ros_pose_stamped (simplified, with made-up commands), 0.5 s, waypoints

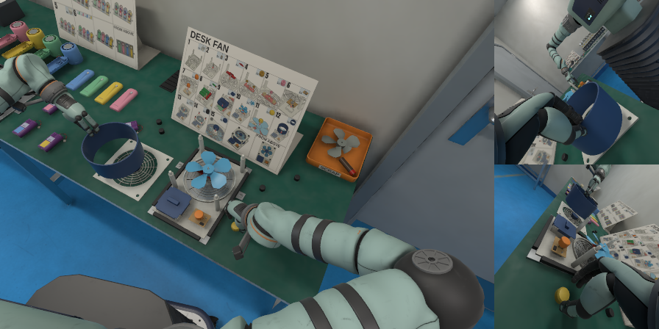R 396 -226 35, 0 0 -100, 69 72 0, 34, tips 13 16 105, 17 62 105, 4 62 105. L 541 226 112, -8 -27 -96, 27 92 -28, 0, tips 12 -33 104, 18 -41 105, 3 -43 105. Base. Camera 127 -276 738, 54 7 -84, 19 -98 4
right_pose: {position: {x: 0.3959, y: -0.2258, z: 0.0350}, orientation: {x: -0.375, y: -0.927, z: -0.001, w: 0.002}}
right_gripper: {position: 0.0337}
right_thumb: {thumb_x: 0.0127, thumb_y: 0.0160, thumb_z: 0.1046}
right_index: {index_x: 0.0174, index_y: 0.0620, index_z: 0.1050}
right_middle: {middle_x: 0.0036, middle_y: 0.0624, middle_z: 0.1050}
left_pose: {position: {x: 0.5410, y: 0.2258, z: 0.1121}, orientation: {x: -0.142, y: -0.979, z: 0.143, w: 0.020}}
left_gripper: {position: 0.0000}
left_thumb: {thumb_x: 0.0121, thumb_y: -0.0332, thumb_z: 0.1038}
left_index: {index_x: 0.0176, index_y: -0.0411, index_z: 0.1048}
left_middle: {middle_x: 0.0034, middle_y: -0.0432, middle_z: 0.1046}
base: {forward: 0.0000, left: 0.0000, turn_left: 0.000}

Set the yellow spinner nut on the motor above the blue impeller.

right_pose: {position: {x: 0.3948, y: -0.2246, z: 0.0121}, orientation: {x: -0.375, y: -0.927, z: -0.001, w: 0.002}}
right_gripper: {position: 0.0340}
right_thumb: {thumb_x: 0.0128, thumb_y: 0.0156, thumb_z: 0.1039}
right_index: {index_x: 0.0173, index_y: 0.0622, index_z: 0.1051}
right_middle: {middle_x: 0.0036, middle_y: 0.0618, middle_z: 0.1050}
left_pose: {position: {x: 0.5410, y: 0.2254, z: 0.1129}, orientation: {x: -0.142, y: -0.979, z: 0.144, w: 0.020}}
left_thumb: {thumb_x: 0.0177, thumb_y: -0.0702, thumb_z: 0.0798}
left_index: {index_x: 0.0137, index_y: -0.0082, index_z: 0.0789}
left_middle: {middle_x: 0.0050, middle_y: -0.0267, middle_z: 0.0931}
base: {forward: 0.0001, left: 0.0000, turn_left: 0.000}
